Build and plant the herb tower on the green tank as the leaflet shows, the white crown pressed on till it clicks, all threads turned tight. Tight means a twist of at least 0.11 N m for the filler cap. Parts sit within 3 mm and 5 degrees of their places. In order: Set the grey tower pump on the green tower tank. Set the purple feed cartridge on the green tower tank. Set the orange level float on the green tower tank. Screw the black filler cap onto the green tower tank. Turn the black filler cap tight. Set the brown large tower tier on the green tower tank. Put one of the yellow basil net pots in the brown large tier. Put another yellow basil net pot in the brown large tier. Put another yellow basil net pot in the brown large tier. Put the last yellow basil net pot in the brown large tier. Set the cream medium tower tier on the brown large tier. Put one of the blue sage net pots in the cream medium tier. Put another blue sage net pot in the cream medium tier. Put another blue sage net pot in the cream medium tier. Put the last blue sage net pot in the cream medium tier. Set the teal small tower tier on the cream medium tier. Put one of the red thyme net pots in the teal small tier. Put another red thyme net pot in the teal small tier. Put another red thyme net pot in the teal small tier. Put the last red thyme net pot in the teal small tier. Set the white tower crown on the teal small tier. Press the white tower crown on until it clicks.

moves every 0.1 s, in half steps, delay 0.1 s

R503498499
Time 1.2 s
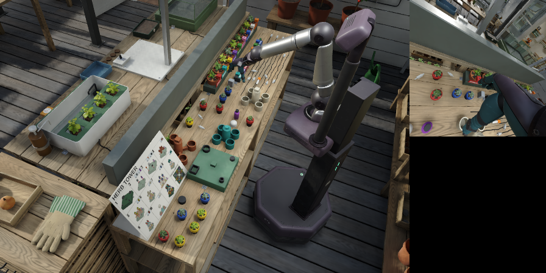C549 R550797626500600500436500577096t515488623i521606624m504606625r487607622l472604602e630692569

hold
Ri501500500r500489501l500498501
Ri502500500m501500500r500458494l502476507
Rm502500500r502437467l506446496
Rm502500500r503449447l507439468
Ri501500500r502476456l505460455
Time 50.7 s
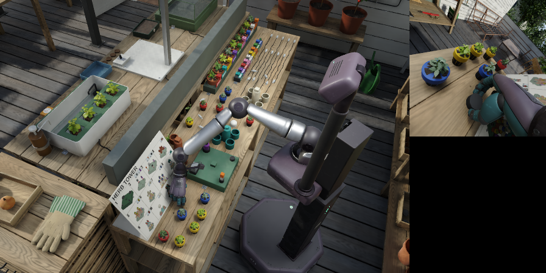C549 R476856457500600500492500400036t515518624i524567626m506569626r490540566l478539560e543762523

R503496499t502524495i499492498m500489496r500500497l501500497
R503478499t502520496i499493498m500491496
R504456502t502520495i499491497m500490496r500500497l501500497
R517428515500490500500t501521495i498490497m500489496r500500497l501500497
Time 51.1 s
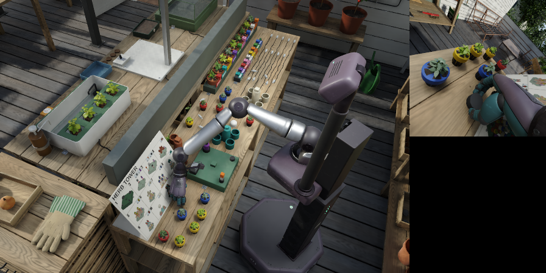C549 R476853457500600500492500400032t516521624i524568625m506568625r490540563l479539557e543760524

R535410529500478500500
R560402550500460500500r500500497l500500498
R582406567500446500500r500500497l500500498
R595412580501436498500t502524494i499489497m500488495l500500498
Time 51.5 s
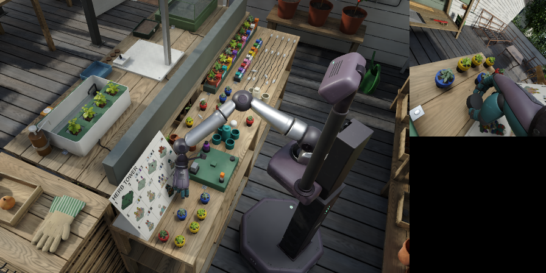C549 R483840463499600500509500400032t515521624i523568625m506568625r490540560l479539554e548751529

R602416585501432498500t502527493i499488497m500486495r500501498l500501498
R604424588501428498500t502529491i498486496m499485494r500501498
R607432592501426498500l500501499
R612448596501422498500r500501499l500501499
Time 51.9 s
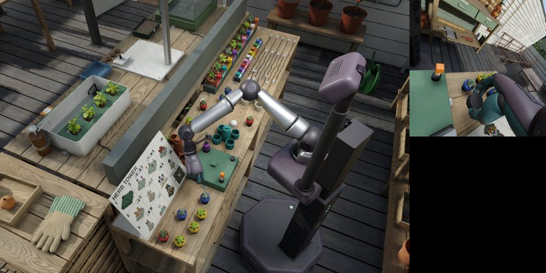C549 R499827477499600500545500411031t515521624i524567625m506568625r490540557l479540552e557743537

R617466599501420498500e551474546
R619490600501420498500
R619512600501420498500r499501499l500501499
R616532598501422498500
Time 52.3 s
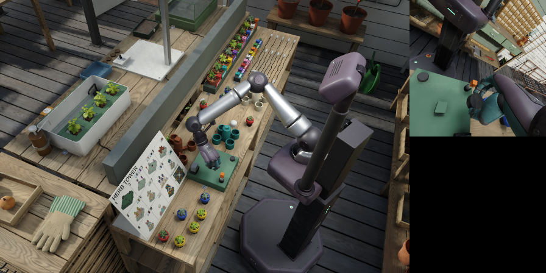C549 R517824492499600500578501437031t515521624i523568625m505568625r490541557l478541551e565739545

R614546597501422498500
R607550592501426498500
R602550585501432498500
R584542570499444497500
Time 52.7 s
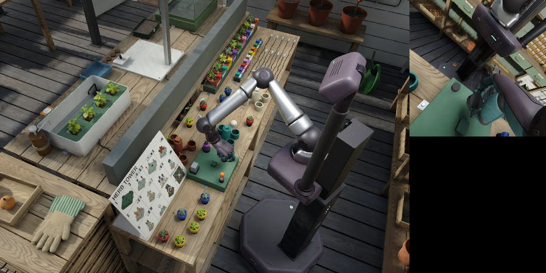C549 R533832507499600500596501473031t515521624i523568625m505568625r490542556l478542551e572738550

R564532552501456498500
R540520532
R521510516500486500500
hold
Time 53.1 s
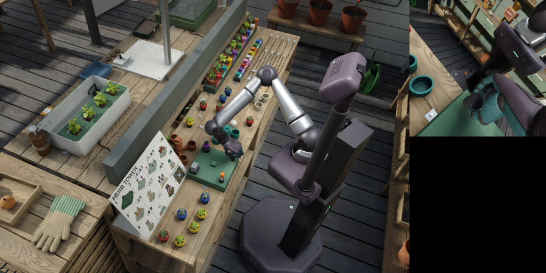C549 R541836513500600500600500491031t515521624i523568625m505568625r490542556l478542551e575738553

R504500502500498500500
hold
hold
R504506500
R504512500
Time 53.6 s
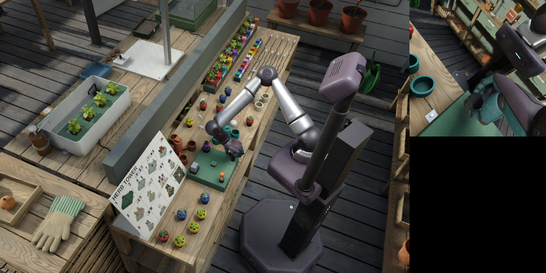C549 R541836514500600500600500492031t515521624i523568625m505568625r490542556l478542551e575738553

R504520500
R504526500
R504528500
R504526500
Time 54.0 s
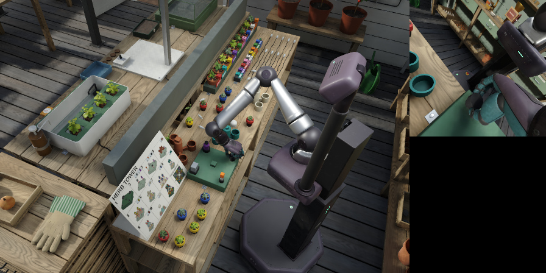C549 R542840514500600500600500492031t515521624i523568625m505568625r490542556l478542551e574740553

R503518499
R503508499500500500500
R503502499
hold
hold
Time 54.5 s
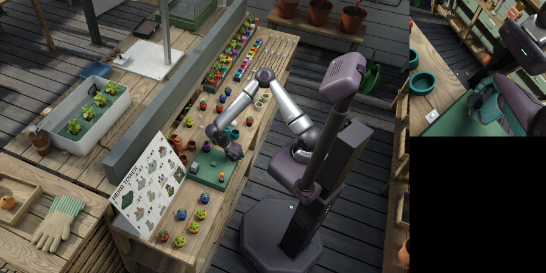C549 R542842514501600500600499492031t515521624i523568625m505568625r490542556l478542551e573741553

R503502499500522500500e511510514
R503502499500546500500
R503502499499582502500
R503502499499610502500
R504502500499630502500
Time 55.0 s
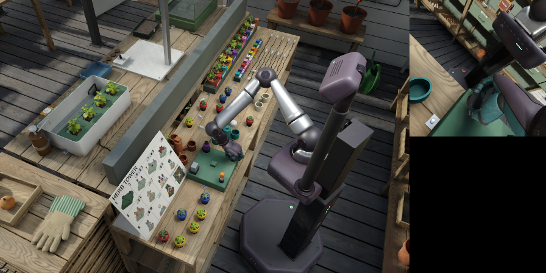C549 R542842513500600500594500467031t515521624i523567625m505568625r490542556l478542551e579742557

R504502502500640500500
R502502501500644500500
R502502501500644500500
R502502501500646500500
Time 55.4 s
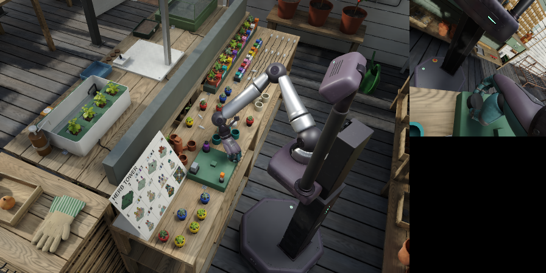C549 R542842513500600501548501412031t514521624i523567625m505568625r490542556l478542551e593738563

R504502502498646499500
R504502502497646501500
R504502502499644502500
R505502503500644500500
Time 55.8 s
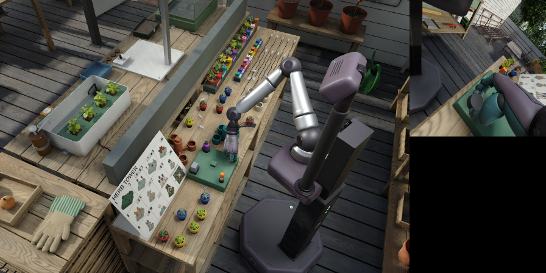C549 R541842513500600500473500404031t514521624i523567625m505568625r490542556l478542551e608731563

R505502503500644500500
R505502503500646500500
R505502503500646500500
R505502503500646500500e429454440
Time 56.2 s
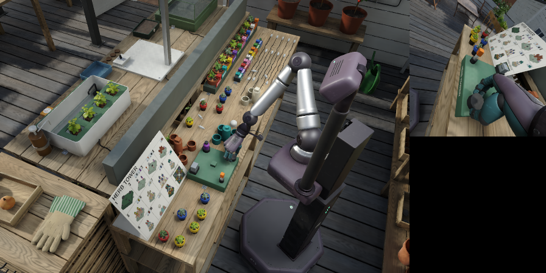C549 R541842513500600500414500450031t513521624i523567625m505568625r490542556l478542551e609720555

R505502503500646500500
R508502502503644499500e387492450
R510502502504644497500e373508450
R510502502504644497500t506529492r500501500e371522451
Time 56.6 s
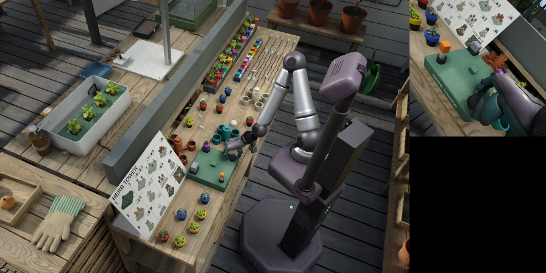C549 R541842513499600498403500525031t513521624i523567625m505568625r490542556l478542551e594717547

R511502501504644497500e374532453
R511502501504644497500e385540458
R510502498502644496500e401546465
R510502498501644498500e417548475
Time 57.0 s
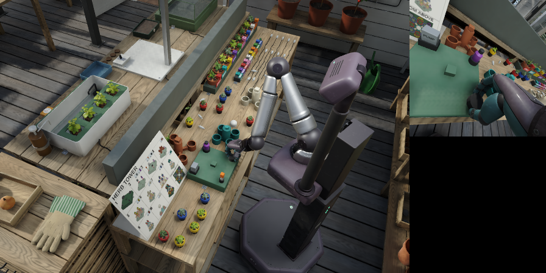C549 R541842514499600499448500585031t515521624i523567625m505568625r490543556l478542551e577722541

R509502495501644498500e434550485
R509502495501644498500e447550495
R506502496499644497500
R506502496499644497500
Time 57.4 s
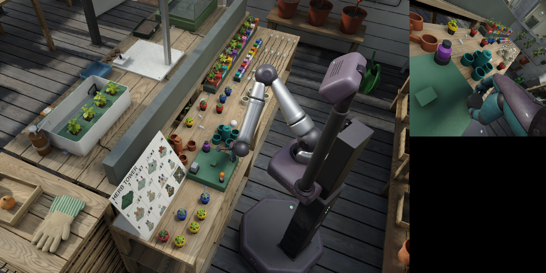C549 R541843514499600500522500598031t516521624i523567625m505567625r490543556l478542551e568729539

R506502496499644497500
R504502495499644497500
R504502497498644499500
R504502497500644500500
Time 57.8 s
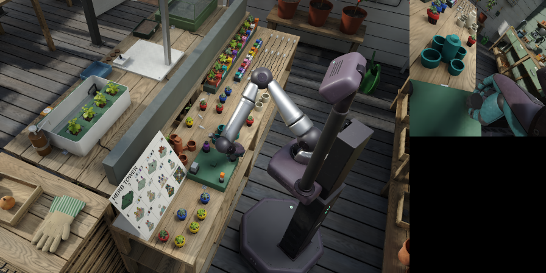C549 R542843514500600500584500555031t516521624i523567625m505567625r490543556l478542551e567734543

R504502497500642500500
R503502499500624500500
R503502499498600499500t501530491m501487495
R502502501498564499500
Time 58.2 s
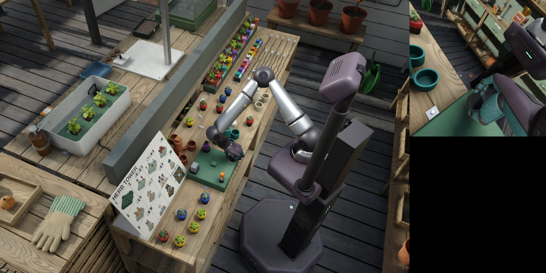C549 R542843513500600501599500486031t516521624i523567625m505567625r490543556l478542551e573736550

hold
hold
R503502499500506500500
hold
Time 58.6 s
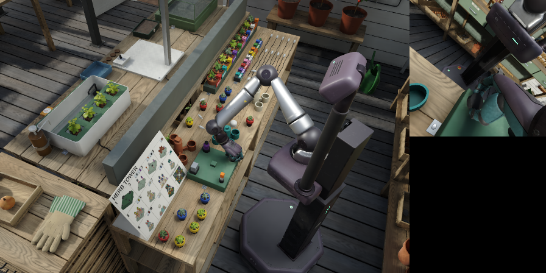C549 R542843514500600500594500466032t514521624i523567625m507568625r490543556l478542551e575736551

hold
R503500499t503522494i499490497m499489496
R503498499t501508499i500497499m500496499
Rt500499500i500501500m500501500
R502498501499498502500t500497500i499503500m500503500
R502500501499480502500t500496500i499505500m500505500
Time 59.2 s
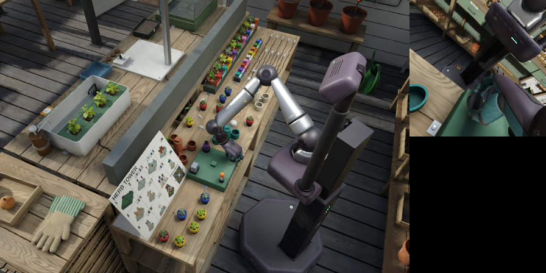C549 R542843513500600500594500465035t514519624i524568625m507569625r490543556l478542551e575736551

R502500501500456500500t501490500i500514500m500513500r500500503l500498504
R503498499500420500500t501493500i500512500m500511500r500499504l500499503
R503498499500392500500t501497500i500508500m500507500r500498507l501498506
R503498499500372500500i500502500r500499504l500500503
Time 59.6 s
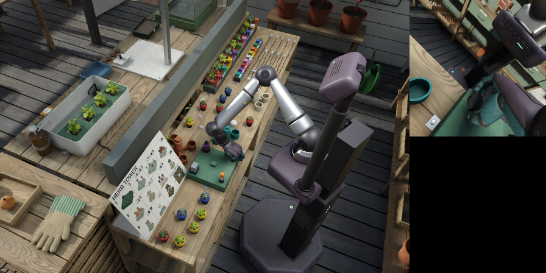C549 R542843514500600500600500491055t515511624i524581625m507581625r490542559l478541554e571736548

R503498499500364500500r500501503l500500503e468486459
R502498501502360501500r500500502l500500502
R500498500502360501500r500500502
R501498498502360501500
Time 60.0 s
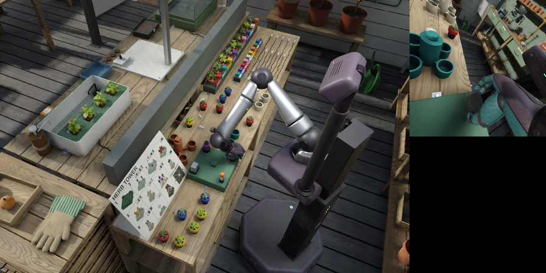C549 R542843514500600499580500560055t515512624i524581625m507582625r490541564l478540558e567733542

R501498498500360500500r500500501l501500501
R503498499500360500500r500499501e523464489
R503498499500360500500
R503498499502360501500r500499501l500499501
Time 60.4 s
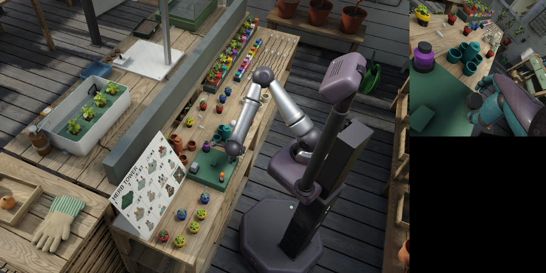C549 R542843514500600499517501599055t515512624i524581625m507582625r490541565l479540559e570727539

R504498497502360501500e562458518
R504498497500360500500
R504498497500360500500
R504498497499360502500e613464542
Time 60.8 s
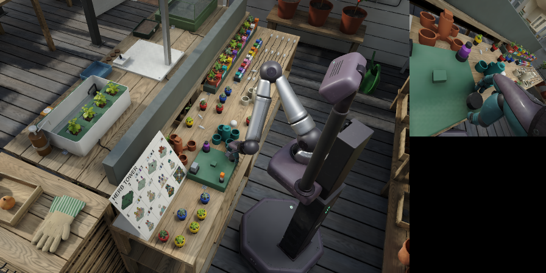C549 R541843514501600500444500583055t515512624i524581625m507582625r490540566l478539560e581720542

R505498498499360502500
R505498498499360502500
R506498501499358502500
R505498503499358502500
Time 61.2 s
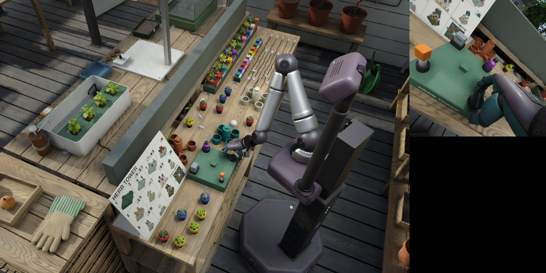C549 R541843513500600500402501522055t515512624i524581625m507582625r490540566l478539560e598716548

R508498506502360501500
R507500508502360501500
R507500510500360500500e548572568
R504500511500360500500e515580562
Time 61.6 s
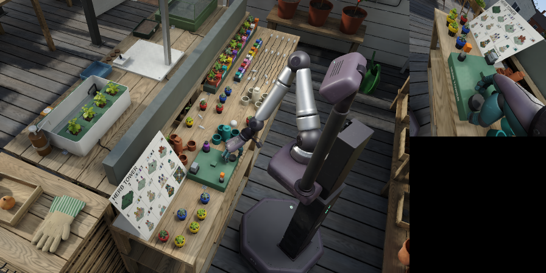C549 R542843512500600500415501448055t515512624i524581625m507582625r490540566l478539560e611722557

R501498507497360501500e483580551
R500498504497360501500
R499498502498360499500
R499498502500360500500
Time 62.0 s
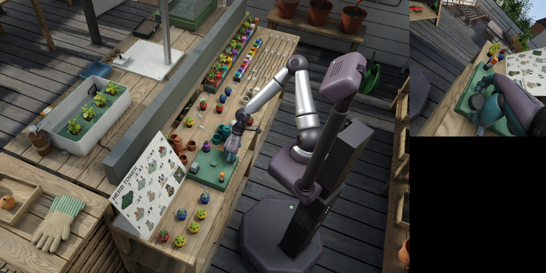C549 R542843513500600500475500403055t515512624i524581625m507582625r490540566l478539560e606734564

R499498502500362500500
R499498502500362500500
R499498502501362498500
R498498499501360498500
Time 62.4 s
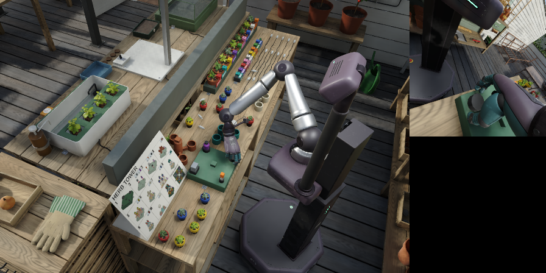C549 R542843514499600500548501412055t515512624i524581625m507582625r490540566l478539560e591741563

R498498499501364498500
R499498497501380498500
R499498497501404498500
R499498497501440498500
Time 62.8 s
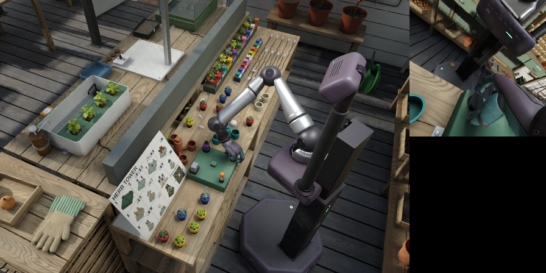C549 R542843514500600500594500465055t515512624i524581625m507582625r490540566l478539560e577743557

R500498500500468500500
hold
hold
hold
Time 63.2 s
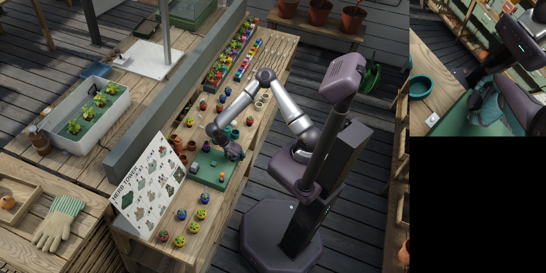C549 R542843514500600500599500484055t515512624i524581625m507582625r490540566l478539560e575743555

hold
R499498497500492500500t500505500i500495500m500495500
R497498496500484500500
R497498496500484500500t500505500i500495500m500495500
Rt500504500i500495500m500495500
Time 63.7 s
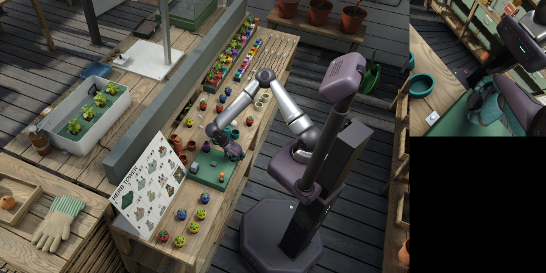C549 R541842513500600500599500489047t515516624i524577625m506577625r490540566l478539560e574743554

Rt500504500i500495500m500495500
Rt500504500i500495500m500495500
Rt500504500i500496500m500495500
R503500499500504500500t500504500i500501500m500495500
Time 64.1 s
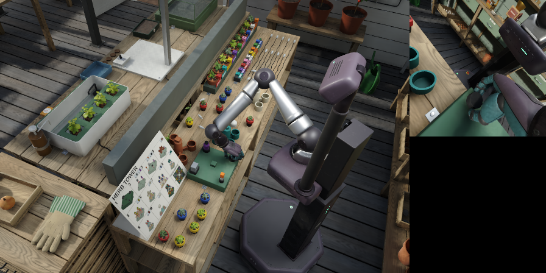C549 R541842513500600500600500492037t515520624i524572625m506572625r490540566l478539560e573743554

R503500499500522500500t500504500i500501500m500499500
R502502501500546500500t500509498i499495499m500496498r500500499l501500499e521508521
R502502501500580500500t501519495i499489498m499491496r500500497l501500497
R504500502500608500500t502519495m499489496
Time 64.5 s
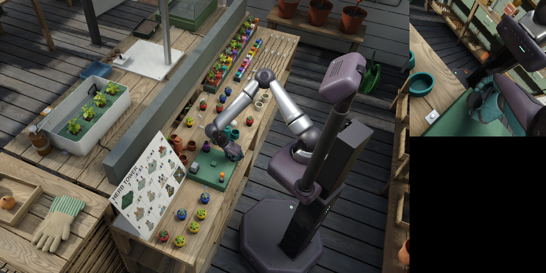C549 R541843513500600500598500479033t515523624i523572625m507570625r490540565l479539559e576743556

R504500500500628500500t503519495i499490498r500500497l501500497
R504500500500638500500t503522494i499489497m500489496r500500497l501500497
R504500500500642500500t503525493i499488497m500488496
R504500500500644500500t504528491i499487497m500487496r500500497l500500498
